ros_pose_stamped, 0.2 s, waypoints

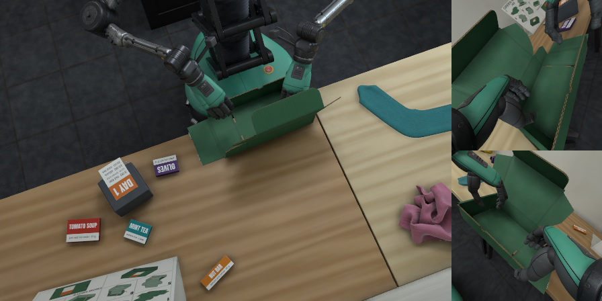R 471 -197 907, -8 22 -97, 94 34 0, 60, tips 15 6 125, 21 80 125, 4 81 125, -12 81 122, -28 83 109. L 523 3 884, 8 -7 -99, -77 63 -11, 36, tips 15 -21 124, 21 -72 125, 4 -72 125, -12 -73 121, -27 -75 109. Base. Camera 1093 -338 2180, -34 7 -94, 34 94 -5
right_pose: {position: {x: 0.4710, y: -0.1967, z: 0.9066}, orientation: {x: -0.572, y: -0.812, z: -0.066, w: 0.096}}
right_gripper: {position: 0.0598}
right_thumb: {thumb_x: 0.0152, thumb_y: 0.0058, thumb_z: 0.1246}
right_index: {index_x: 0.0211, index_y: 0.0804, index_z: 0.1255}
right_middle: {middle_x: 0.0041, middle_y: 0.0807, middle_z: 0.1254}
right_ring: {ring_x: -0.0124, ring_y: 0.0812, ring_z: 0.1217}
right_little: {little_x: -0.0276, little_y: 0.0826, little_z: 0.1091}
left_pose: {position: {x: 0.5226, y: 0.0032, z: 0.8836}, orientation: {x: -0.430, y: 0.901, z: -0.051, w: 0.022}}
left_gripper: {position: 0.0362}
left_thumb: {thumb_x: 0.0154, thumb_y: -0.0210, thumb_z: 0.1240}
left_index: {index_x: 0.0210, index_y: -0.0721, index_z: 0.1253}
left_middle: {middle_x: 0.0040, middle_y: -0.0725, middle_z: 0.1251}
left_ring: {ring_x: -0.0121, ring_y: -0.0730, ring_z: 0.1212}
left_little: {little_x: -0.0274, little_y: -0.0747, little_z: 0.1095}
base: {forward: 0.0000, left: 0.0000, turn_left: 0.000}

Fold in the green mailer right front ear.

right_pose: {position: {x: 0.4702, y: -0.2094, z: 0.9067}, orientation: {x: -0.626, y: -0.763, z: -0.107, w: 0.120}}
right_gripper: {position: 0.0467}
right_thumb: {thumb_x: 0.0156, thumb_y: 0.0202, thumb_z: 0.1238}
right_index: {index_x: 0.0211, index_y: 0.0720, index_z: 0.1250}
right_middle: {middle_x: 0.0041, middle_y: 0.0763, middle_z: 0.1249}
right_ring: {ring_x: -0.0125, ring_y: 0.0811, ring_z: 0.1217}
left_pose: {position: {x: 0.5256, y: -0.0061, z: 0.8456}, orientation: {x: -0.368, y: 0.930, z: -0.012, w: 0.002}}
left_gripper: {position: 0.0351}
left_thumb: {thumb_x: 0.0155, thumb_y: -0.0210, thumb_z: 0.1245}
left_index: {index_x: 0.0210, index_y: -0.0724, index_z: 0.1252}
left_middle: {middle_x: 0.0041, middle_y: -0.0716, middle_z: 0.1248}
left_ring: {ring_x: -0.0121, ring_y: -0.0737, ring_z: 0.1212}
left_little: {little_x: -0.0279, little_y: -0.0739, little_z: 0.1094}
base: {forward: 0.0007, left: 0.0000, turn_left: 0.000}
